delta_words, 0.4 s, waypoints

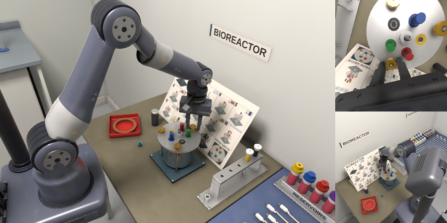R 111 616 723, 0 100 0, -98 0 20, 30. Base. Camera 772, 1 60 80, 100 -2 0

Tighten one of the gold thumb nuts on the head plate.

R right 0 ccw 6 open 3
